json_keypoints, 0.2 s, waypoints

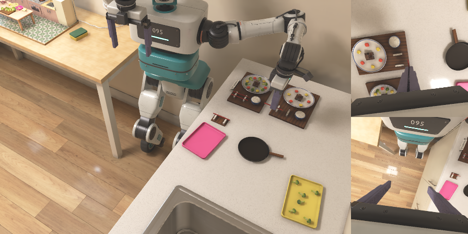R 373 4 278, 0 0 -100, 0 100 0, 128. L 228 547 60, 0 0 -100, 99 -15 0, 3. Base. Camera 1239 559 991, -63 -27 -73, -40 92 0
{"right": {"points": [372.8, 3.8, 397.7, 372.6, -69.8, 277.5, 372.9, 78.2, 277.9]}, "left": {"points": [227.4, 547.2, 180.0, 239.0, 544.9, 60.1, 216.5, 548.4, 60.0]}, "base": [0.0, 0.0, 0.000]}

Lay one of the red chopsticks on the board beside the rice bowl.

{"right": {"points": [372.7, 3.9, 397.8, 372.6, -69.8, 277.6, 372.9, 78.2, 277.9]}, "left": {"points": [210.4, 573.6, 176.0, 222.6, 572.0, 56.0, 198.3, 575.8, 56.0]}, "base": [0.2, -0.1, 0.000]}
